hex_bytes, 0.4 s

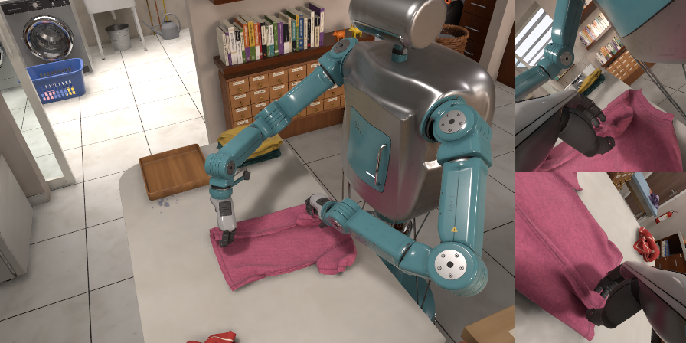R -161 866 826, -26 94 22, 21 28 -94, 31, tips 15 24 124, 21 69 126, 4 70 125. L 123 856 864, -10 95 28, 39 30 -87, 30, tips 15 -24 124, 21 -70 125, 4 -70 125. Base. Camera 899, -4 61 79, 100 7 0

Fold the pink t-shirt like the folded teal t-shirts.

80481C7F57D97FF809AE58008008008008008008008008007FE8177F67D97F8801AD1800800800800800800800800800800800800
